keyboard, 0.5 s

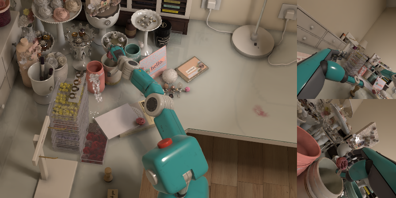R -67 1453 1325, -28 78 56, -38 -63 68, 25, tips 10 14 82, 14 48 83, 2 49 83, -8 44 81, -18 45 72. L -97 1423 631, 30 -16 94, 95 17 -28, 63, tips 10 8 81, 14 -69 82, 3 -70 83, -8 -70 80, -19 -69 68. Camera 1603, 4 79 61, 100 -6 0

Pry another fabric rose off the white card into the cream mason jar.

R> f18 w1 x15
